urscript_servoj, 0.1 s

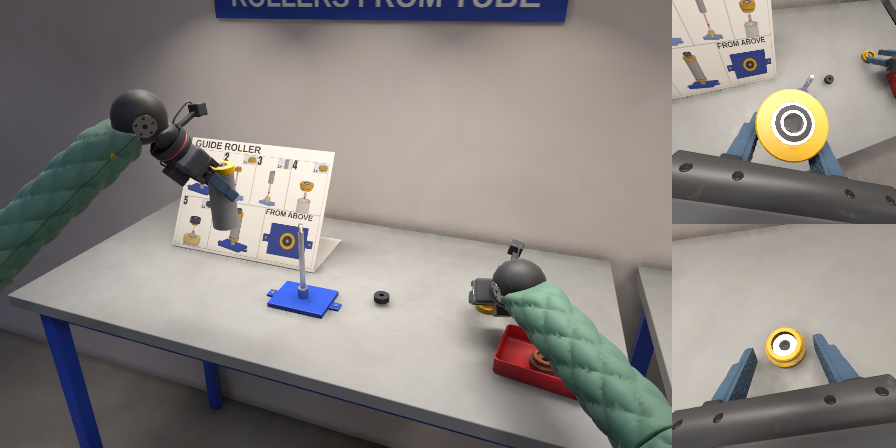R joints 61 28 -63 74 -134 46 22, 1078 -110 35, 70 31 -65, 40 -92 -1, 68. L joints 46 49 -21 113 -120 90 14, 821 365 287, 60 -23 -77, -36 -93 0, 49. Torso joints 713. Base. Camera 128 -257 633, 80 43 -42, 48 -88 -1
servoj([1.0733, 0.4829, -1.1024, 1.2840, -2.3380, 0.8023, 0.3813]) # right
rq_move(96) # right
servoj([0.7984, 0.8493, -0.3605, 1.9684, -2.1010, 1.5714, 0.2531]) # left
rq_move(141) # left
set_torso([0.713])
set_base([0.000, 0.000, 0.0000])

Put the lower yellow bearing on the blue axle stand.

servoj([1.0755, 0.4535, -1.1072, 1.2299, -2.3382, 0.7777, 0.3607]) # right
servoj([0.7989, 0.8498, -0.3594, 1.9713, -2.1004, 1.5722, 0.2546]) # left
rq_move(164) # left
set_base([0.000, 0.000, -0.0001])
